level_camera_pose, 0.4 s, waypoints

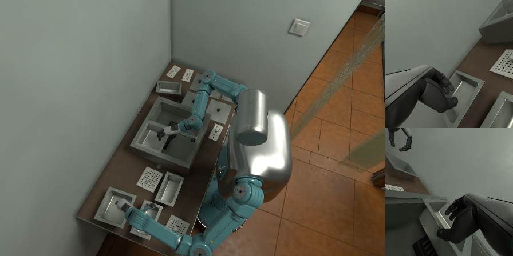R -71 1287 690, -39 92 -5, -91 -39 -11, 37, tips 17 21 124, 22 75 126, 4 71 124. L -240 1283 288, -11 99 8, 81 14 -58, 17, tips 16 -32 123, 21 -63 124, 4 -66 124. Base. Camera 1426, 6 86 51, 100 -7 0
R482822422461592495409461489037t500500500i500500500m500500500 L440821322489599508581514442017t500500500i500500500m500500500 B500500500

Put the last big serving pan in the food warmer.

R477806432464593497407464493039t498499500i500499500m500503501 L440826322489599508580514441026t499505502i500495501m500498501
